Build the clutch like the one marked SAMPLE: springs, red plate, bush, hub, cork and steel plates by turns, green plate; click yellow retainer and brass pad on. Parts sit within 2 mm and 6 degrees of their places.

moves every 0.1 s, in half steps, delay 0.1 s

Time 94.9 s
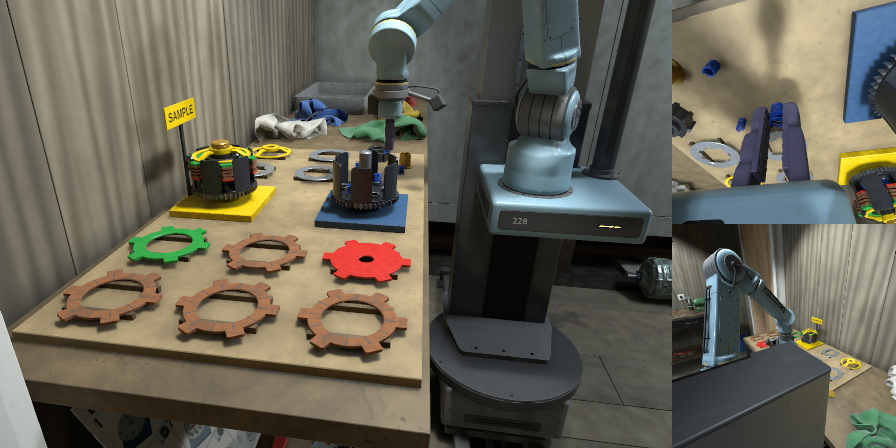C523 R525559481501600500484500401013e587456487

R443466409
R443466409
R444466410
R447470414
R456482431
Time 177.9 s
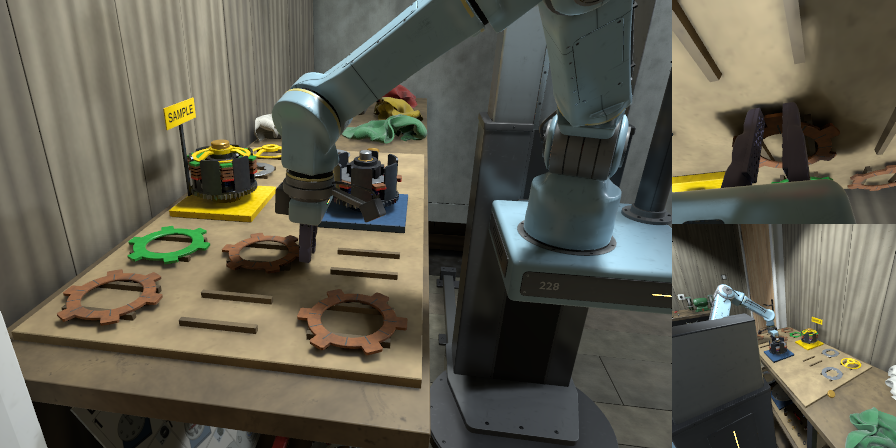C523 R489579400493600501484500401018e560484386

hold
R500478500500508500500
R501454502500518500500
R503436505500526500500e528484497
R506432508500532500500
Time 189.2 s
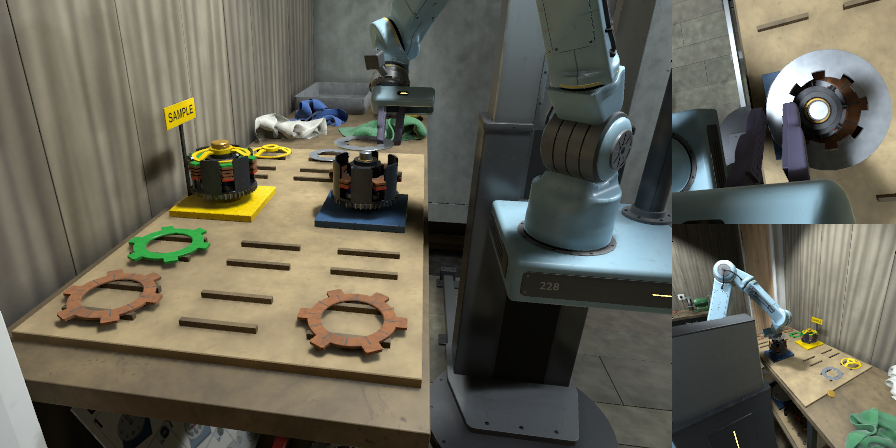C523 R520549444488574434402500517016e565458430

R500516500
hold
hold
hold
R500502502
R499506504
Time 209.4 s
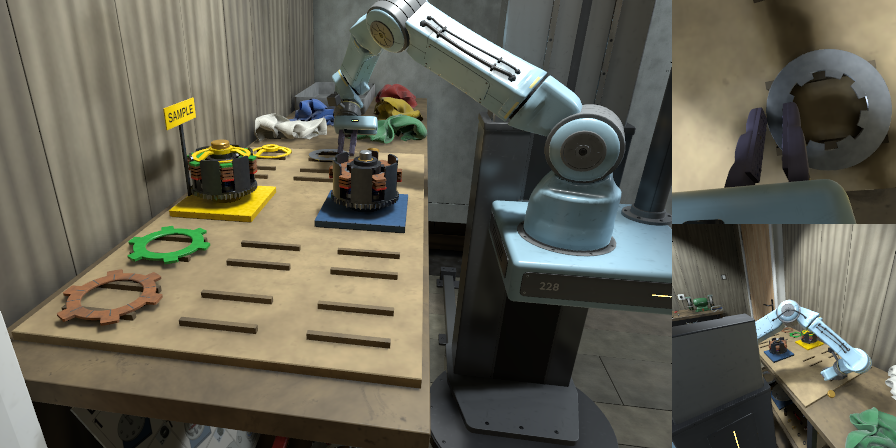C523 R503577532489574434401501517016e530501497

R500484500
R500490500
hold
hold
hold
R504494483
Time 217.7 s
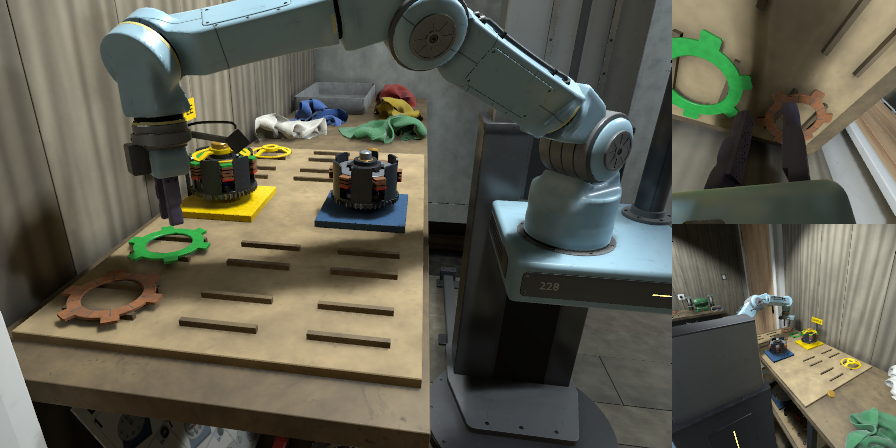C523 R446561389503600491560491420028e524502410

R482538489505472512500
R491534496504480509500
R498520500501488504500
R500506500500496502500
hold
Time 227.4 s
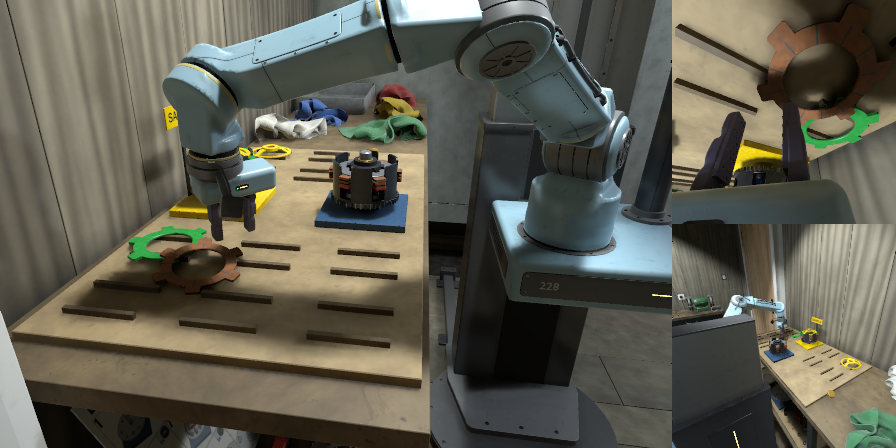C523 R460570399495599513418503442037e542501387

R493542502
R497534503
R500520502
hold
R502500500
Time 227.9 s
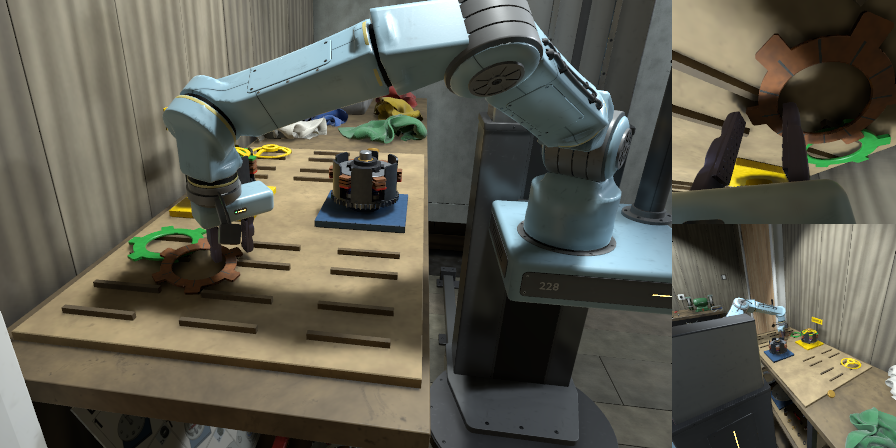C523 R458578400495599513418504442037e539505386

R502500500500500500463
hold
hold
hold
hold
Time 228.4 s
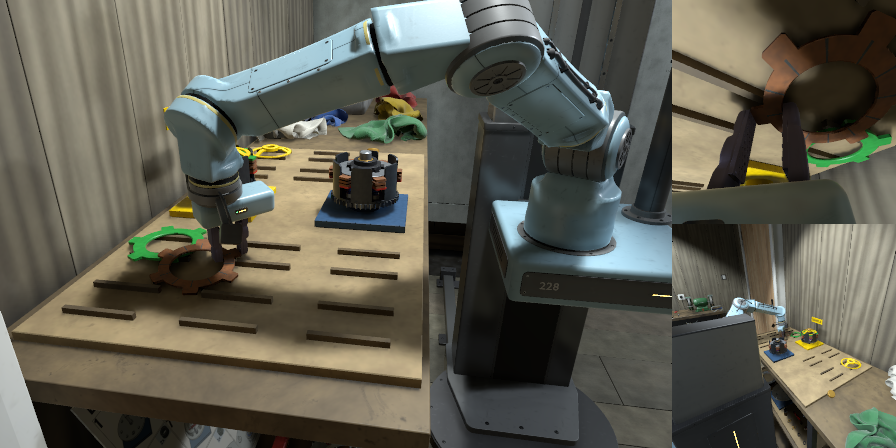C523 R459578400495599513419504442026e539505386

hold
hold
hold
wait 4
R500500498500500500511
hold
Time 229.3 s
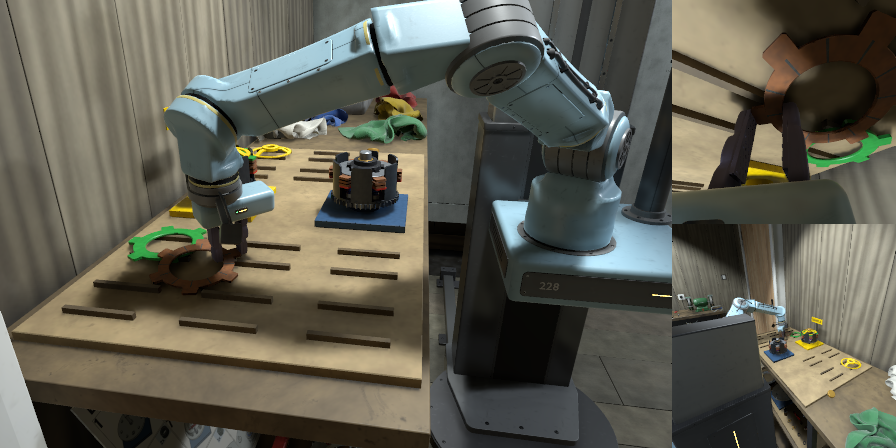C523 R459578400495599513418504442026e539505386

hold
hold
R500490500
R501472496
R501460494
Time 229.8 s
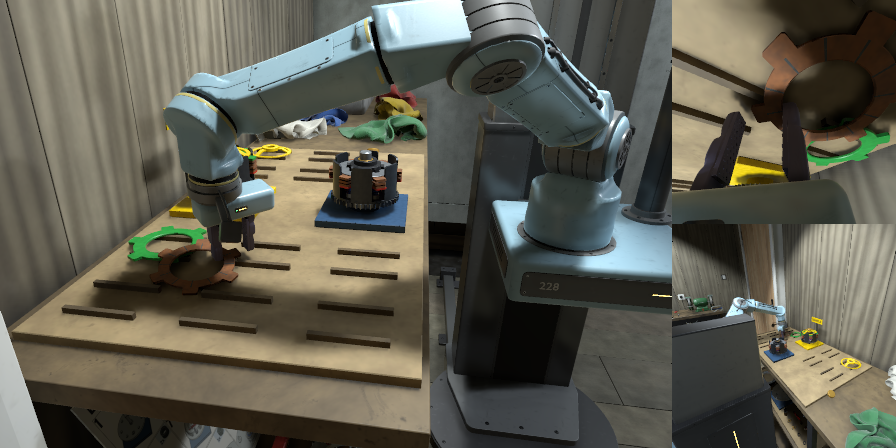C523 R459577399495599513418504442037e539505386

R503462495
R501472496
hold
hold
hold
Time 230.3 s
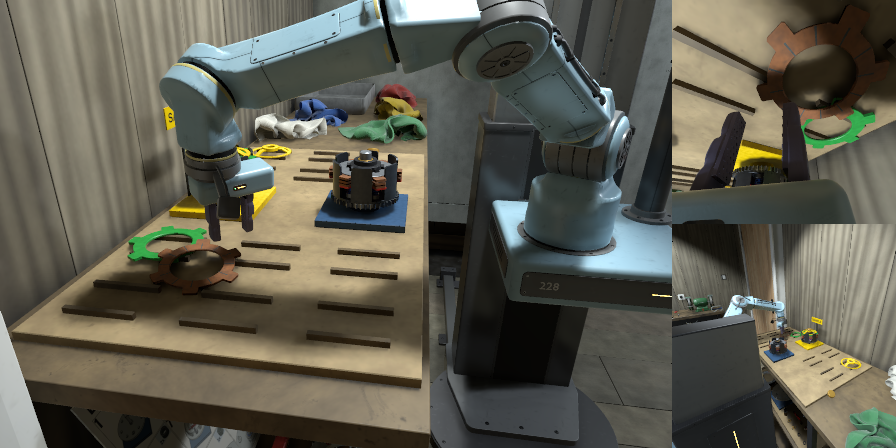C523 R459570398495599513418504442037e541501387

hold
R498520501
R493538502
R493542502e489526493
R497534503e494520492
R501520502e497510495
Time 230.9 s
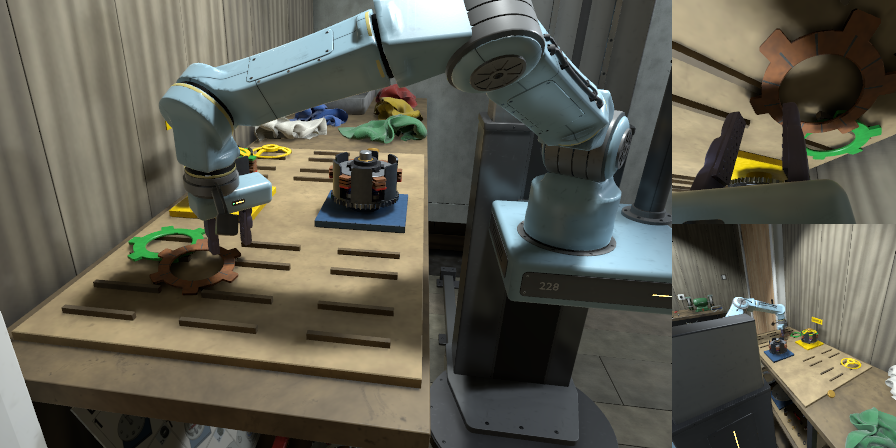C523 R458576399495599513418504442037e539504386

Re500502498
hold
hold
R500500502500500500463
hold
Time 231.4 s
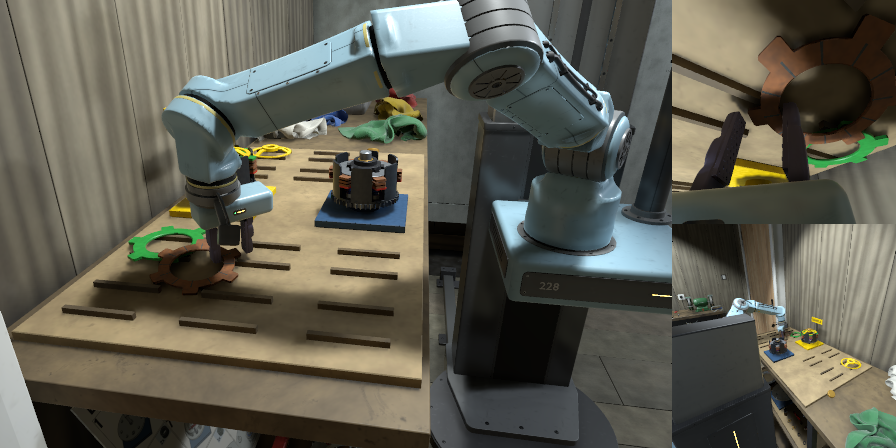C523 R458578399495599513418504442037e539506385

R500500500
hold
hold
hold
hold
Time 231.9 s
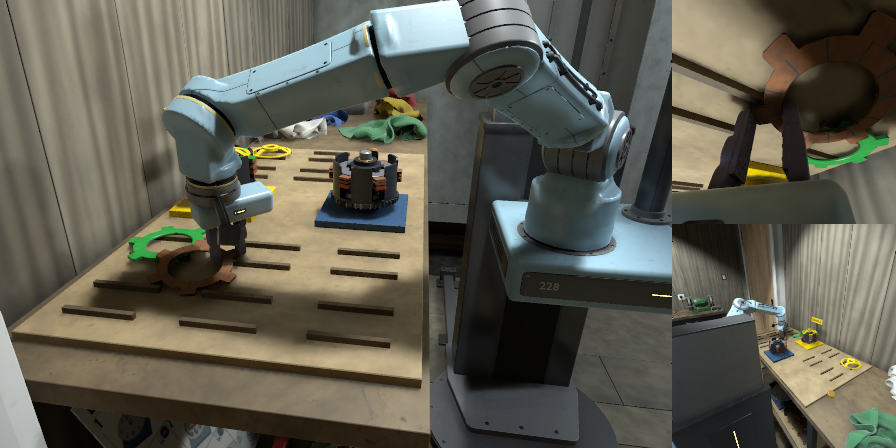C523 R458579399495599513418504442026e539506385

hold
R500500500500500500511
hold
hold
hold
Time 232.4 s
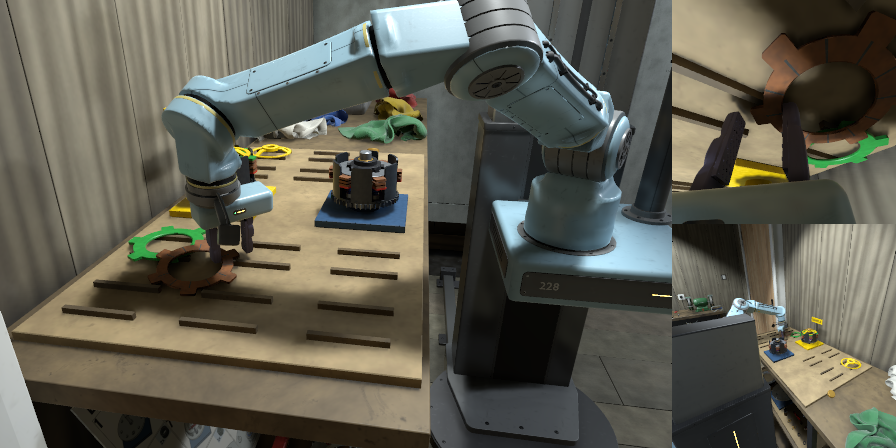C523 R458578399495599513419504442037e539506385

R500490498
R501472496
R503460495
R503462497
R500474498
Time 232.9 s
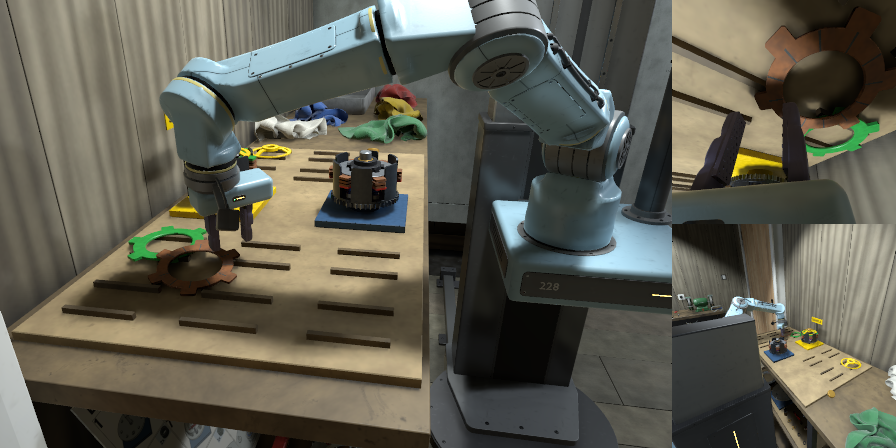C523 R459572398495599513419504442037e540503386

R500488498
hold
hold
hold
R496520501498498501500
R494538500
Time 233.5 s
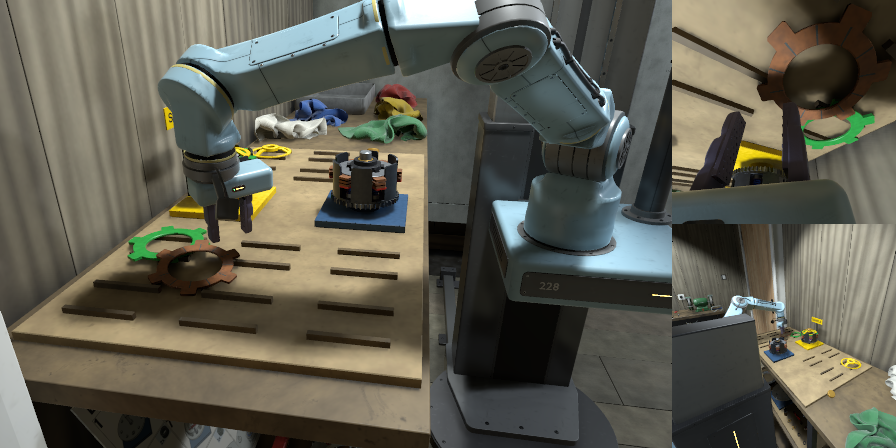C523 R459570398495599513418504442037e541502387

R493542502
R497534503
R499520504
hold
R502500500
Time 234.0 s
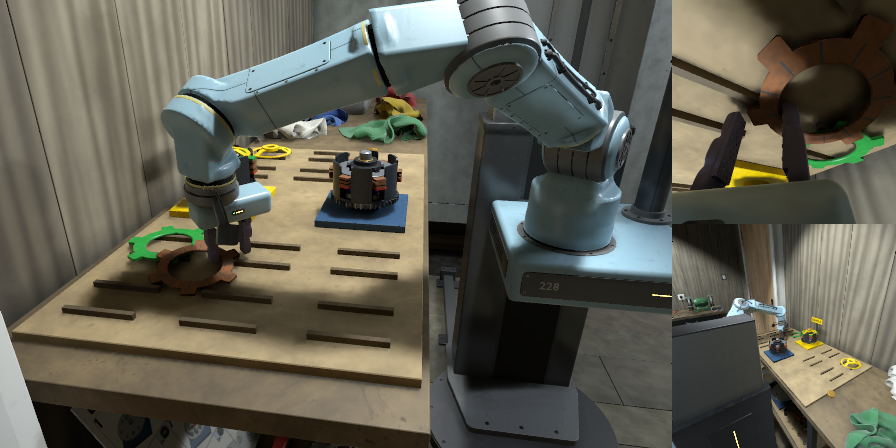C523 R458578398494599512419503441037e539505386

R502500500500500500463
hold
hold
hold
hold
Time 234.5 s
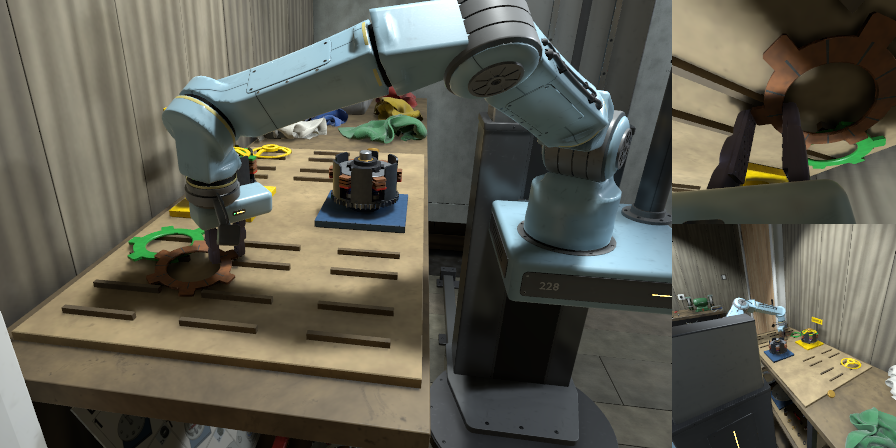C523 R458579399494599512419503441026e539505386

hold
hold
hold
R500500500500500500511
hold
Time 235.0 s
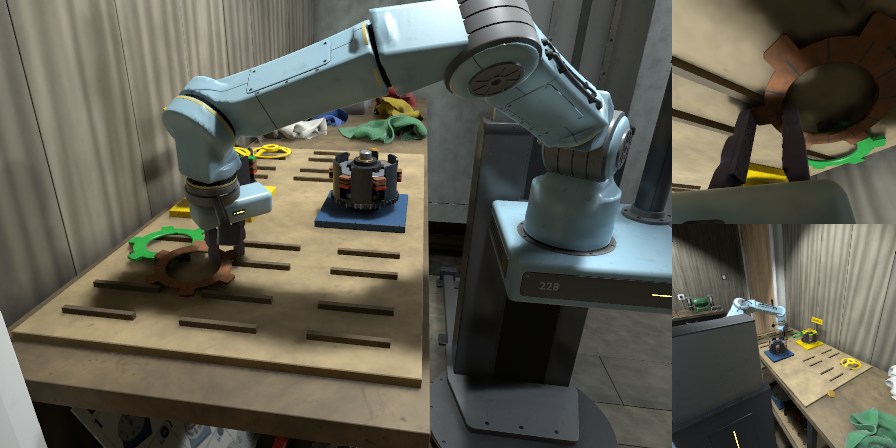C523 R458579399494599512419503441026e539505386

hold
hold
R500490498
R501472496
R501460494
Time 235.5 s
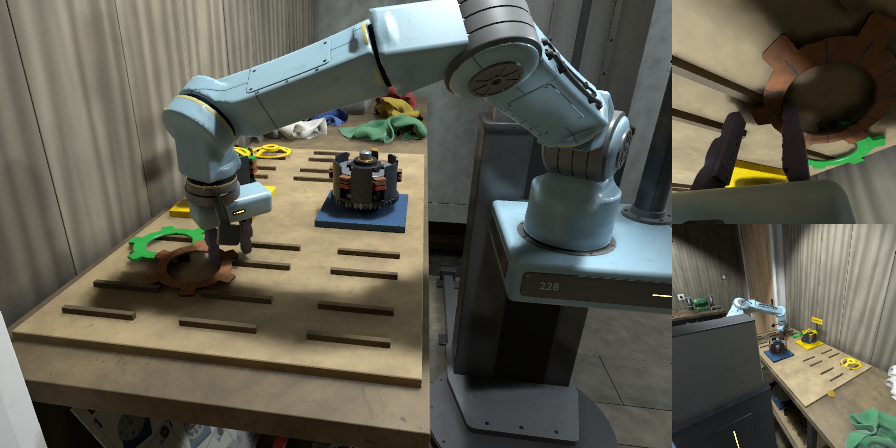C523 R458578399494599512419503441037e539505386

R503462495
R503474497
R500486498
hold
hold
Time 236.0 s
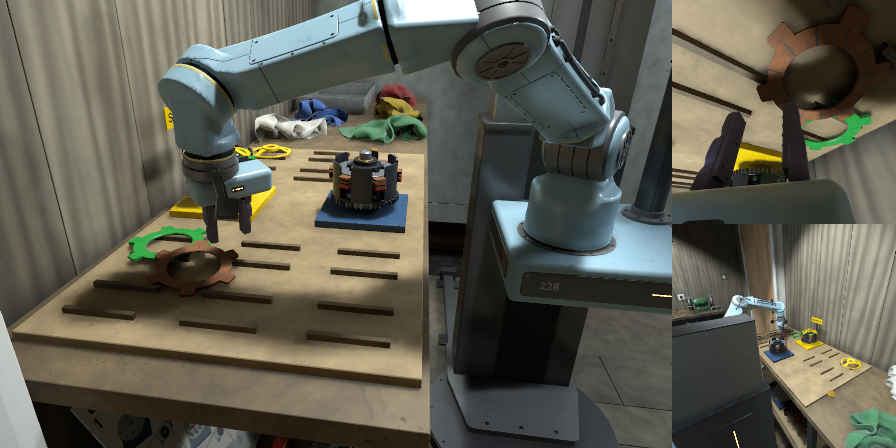C523 R458570397494599512419503441037e541501387

hold
R496520501
R493538502
R493544502e490528491
R497534503
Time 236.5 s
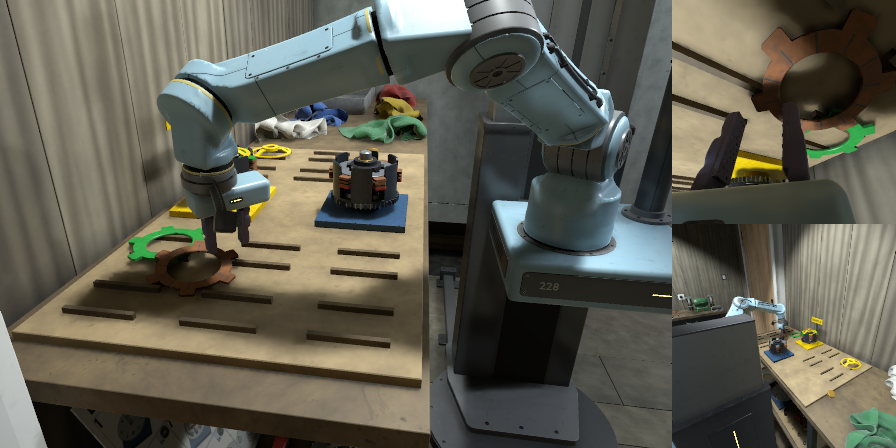C523 R457575398494599512419503441037e539503387

R500520502
R501506502
hold
hold
R500500500500500500463
hold
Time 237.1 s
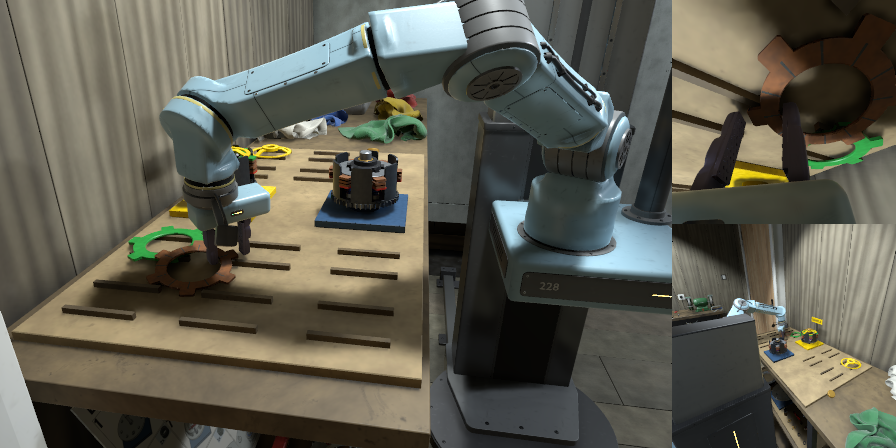C523 R457579398494599512419503441037e538506386

hold
hold
hold
hold
hold
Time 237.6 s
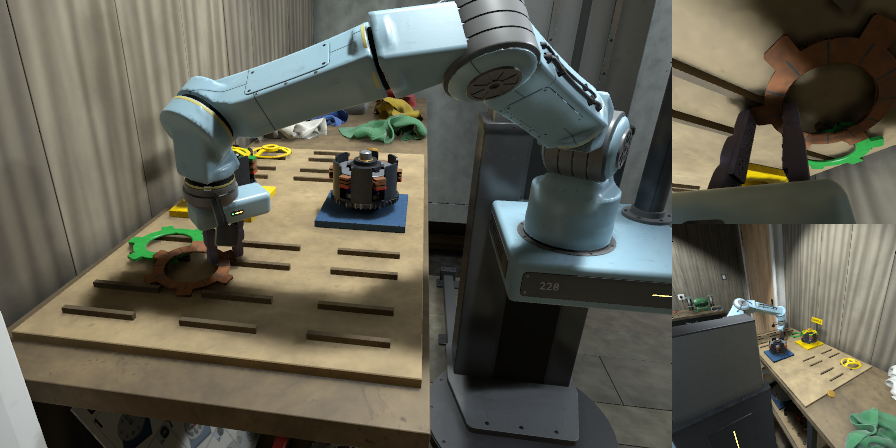C523 R457579398494599512419503442026e538506386

hold
R500500500500500500511
hold
hold
hold
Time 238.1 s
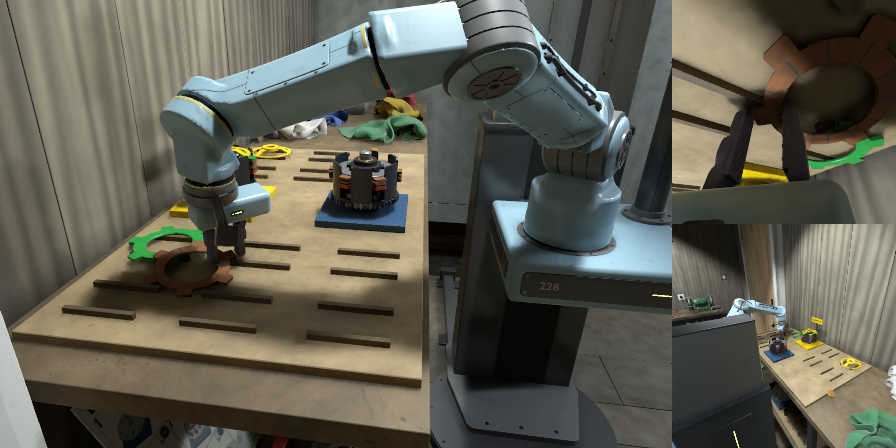C523 R457579398494599512419503442034e538506386

R500490498
R501472496
R503460495
R503460497
R501472496
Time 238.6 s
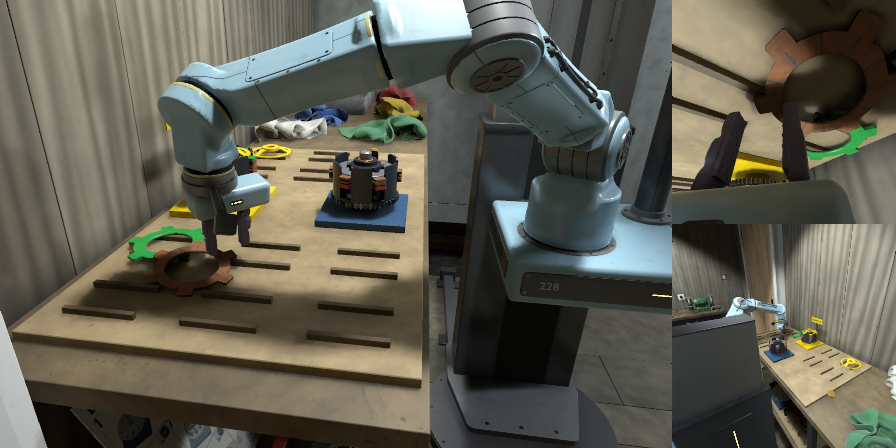C523 R458574398494599512419503442037e540504386

hold
R500498500
hold
hold
R496518501
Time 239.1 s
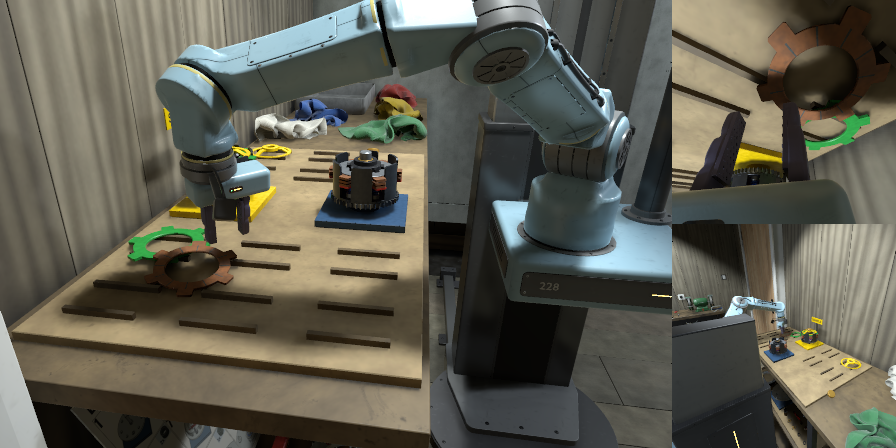C523 R458570397494599512419503442037e540502387

R494538500
R493542502500502500500
R497534503
R499520504
hold
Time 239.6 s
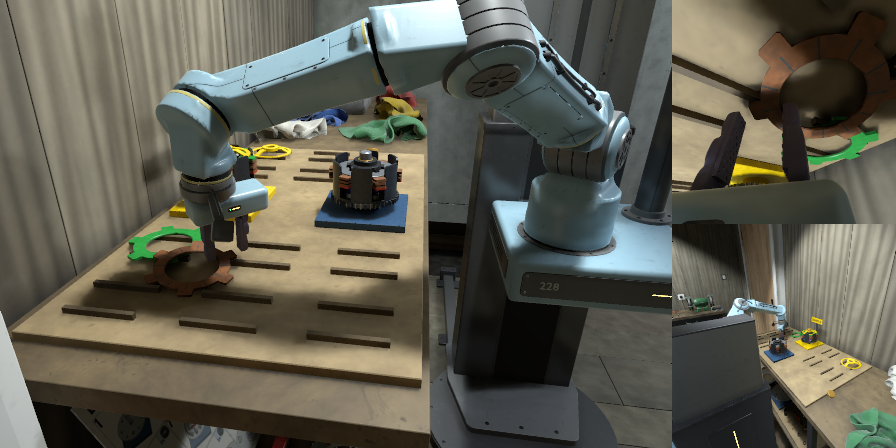C523 R457577398494599512418503442037e538506386

hold
R500500500500500500463
hold
hold
hold
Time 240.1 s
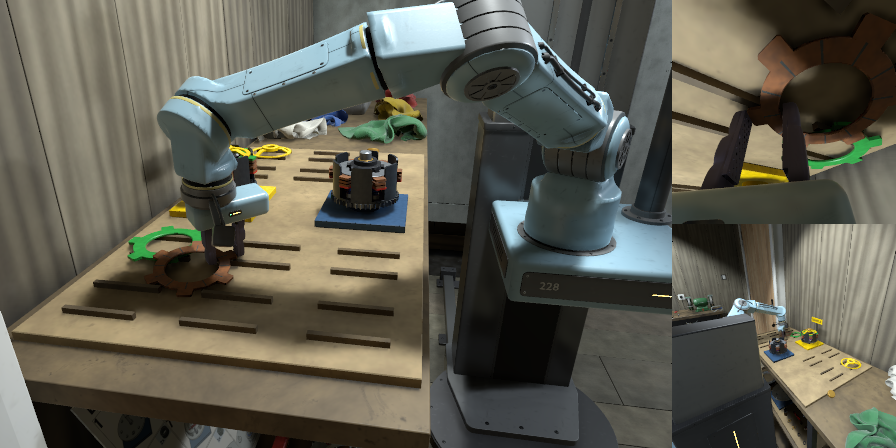C523 R457579398494599512418502442031e538506386

hold
hold
hold
hold
R500500498500498500511
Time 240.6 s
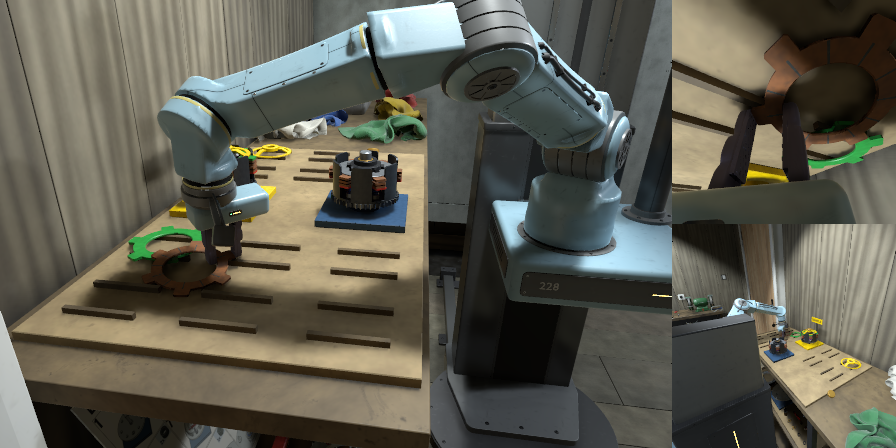C523 R457579398494599512418503443026e538506386

hold
hold
hold
R500490500
R500472498
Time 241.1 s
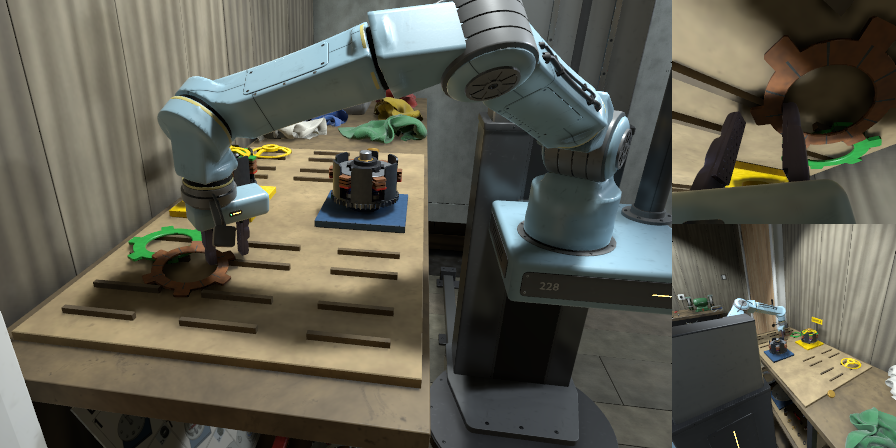C523 R457579398494599512419503442037e538506386

R503460497
R503462495
R501474496
R500488498
hold
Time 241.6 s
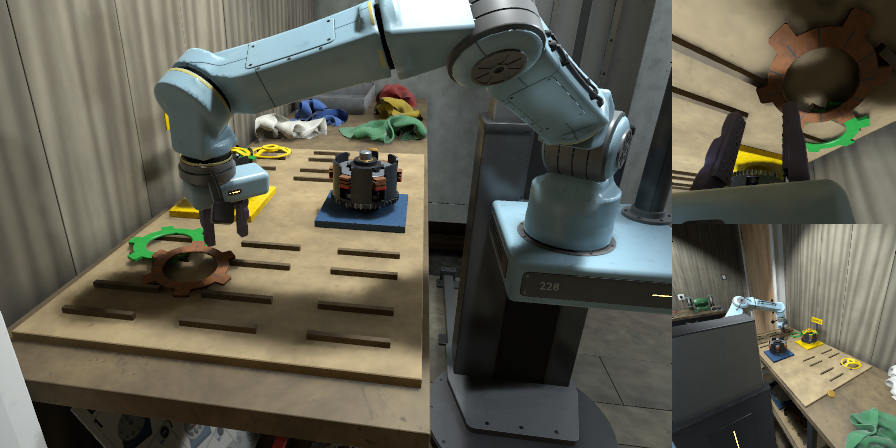C523 R457571397494599512419503442037e540502387

hold
hold
R498518501498504501500
R495536503
R495542503500504500500
R497534503
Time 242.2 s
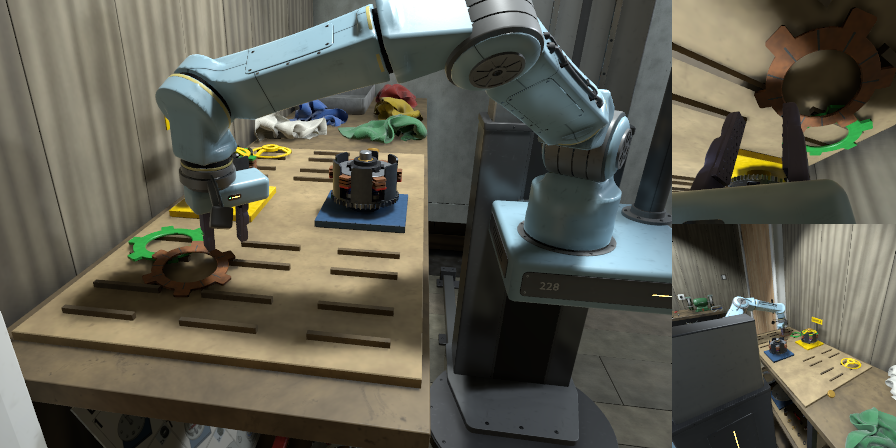C523 R457574397494599511418501443037e539504387

R500518502
R501506502
hold
hold
R500500500500500500463
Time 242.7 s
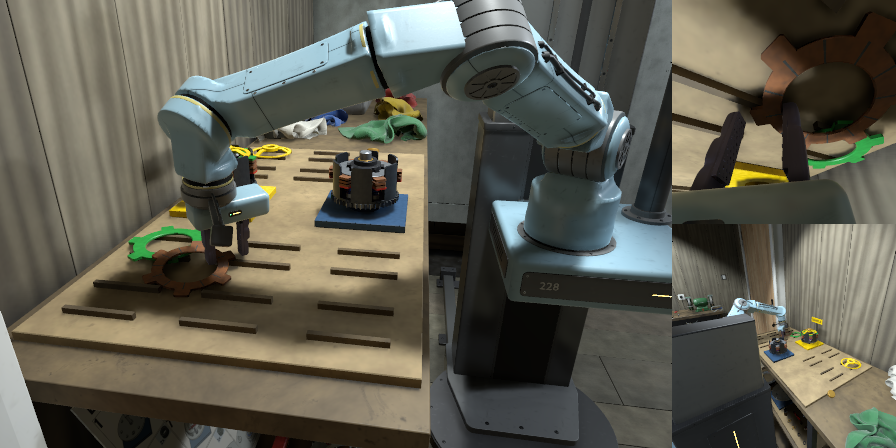C523 R457579398494599512417502444037e538506386

hold
hold
hold
hold
hold
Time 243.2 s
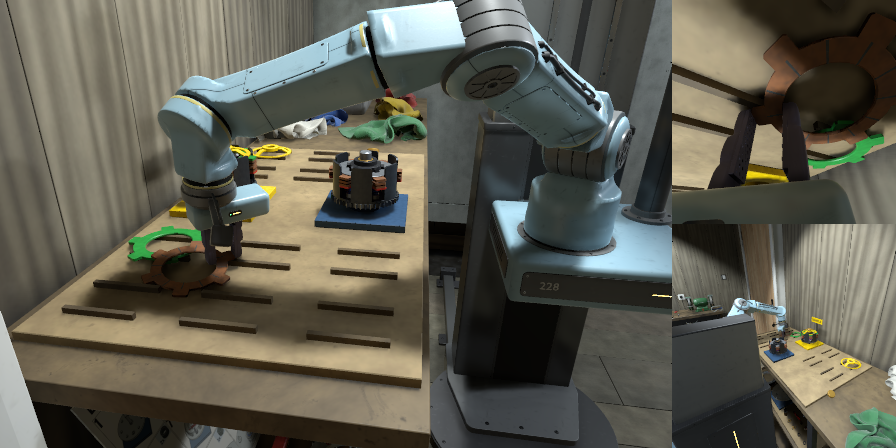C523 R457579398494599512417502444026e538506386

hold
hold
R500488500
R500474500e504492501
R503464503500504500500e508488500
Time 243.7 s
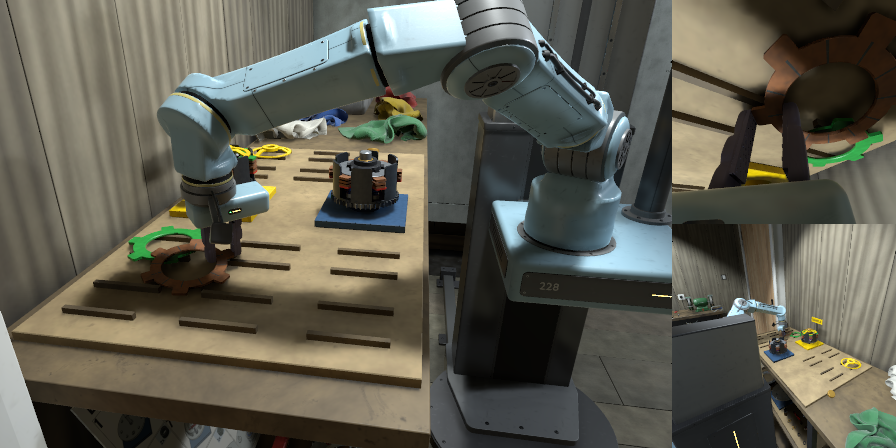C523 R457577398494599512417502444026e538506386

R507462504498508500500
R519464513498510500500
R533468525498512500500
R551470536496516501500
R564472547496520501500
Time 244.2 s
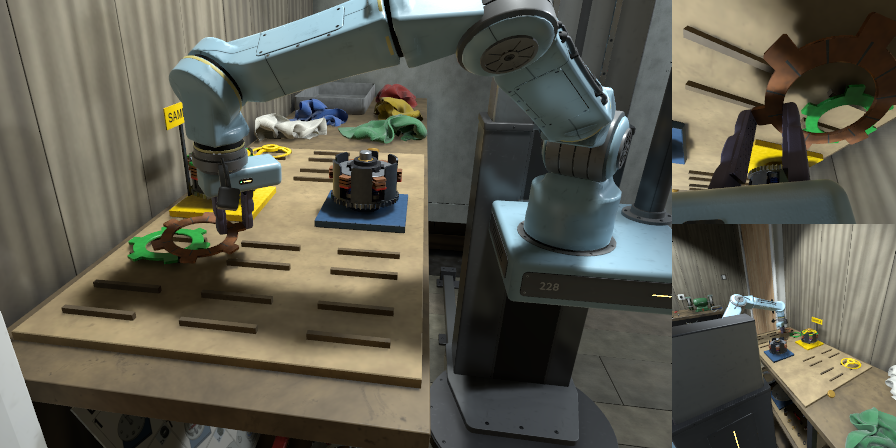C523 R462568402495599511412501452026e542499387

R578470557496524499500
R582470560496526499500
R583468562496526499500
R585468563494526499500e554448514
R585468563494526499500
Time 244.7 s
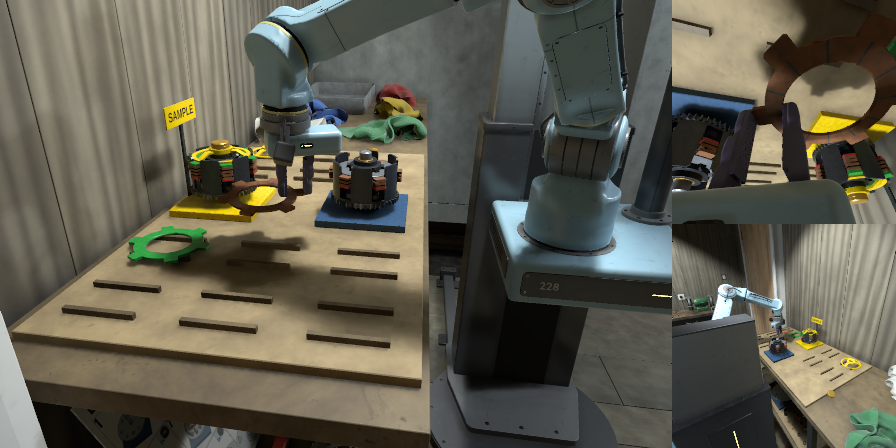C523 R483559418497600507404499473026e556484389

R586468561496526499500
R585468563496528499500
R584468560496526499500
R580470559496524499500
R575472556496524499500
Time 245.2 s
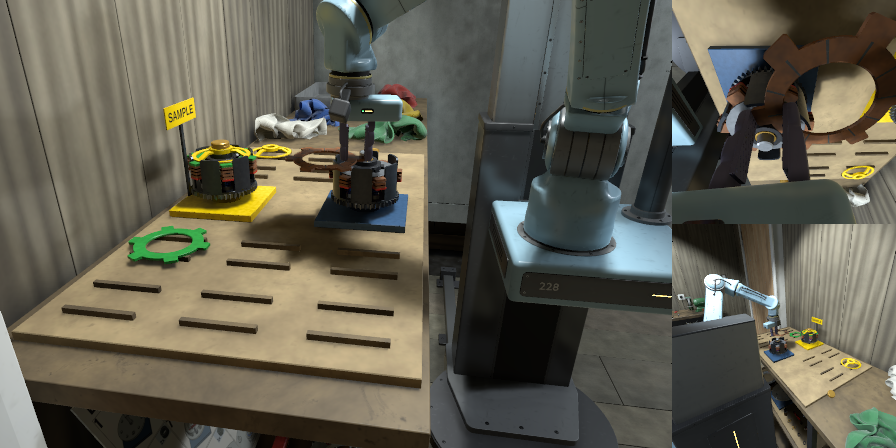C523 R506551434498600503400498497026e571470395

R562482547497520497500
R549494535499516498500
R533512525498512500500
R520526518498510500500
R510530509500508500500
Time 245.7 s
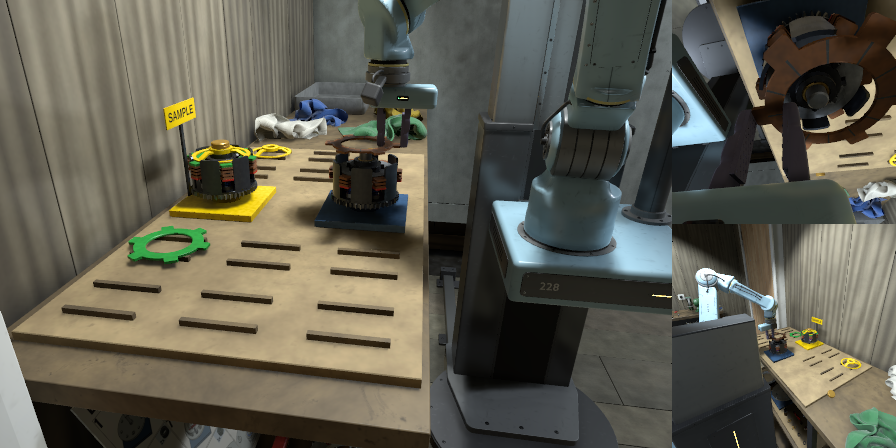C523 R520550444499600500401499513026e580464401

R503526503500506500500
R502514500
hold
R500500500
hold
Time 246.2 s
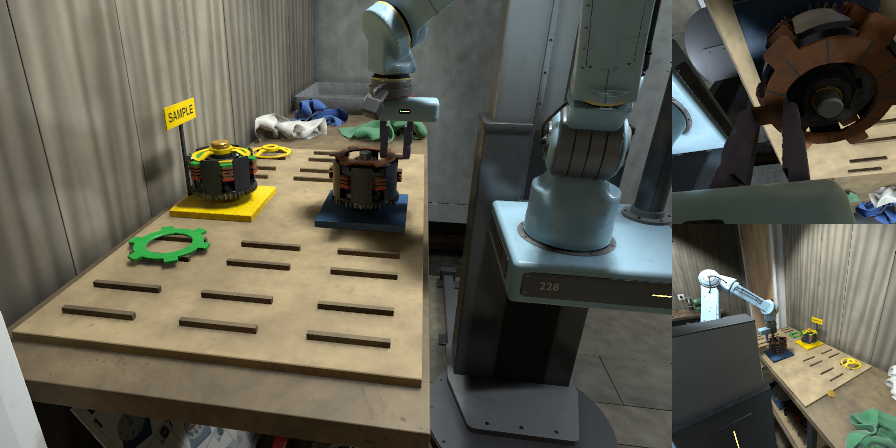C523 R521554445499600500401500516026e577465400

hold
R500502498
R499506498
R499510498
R500514500
R500510500
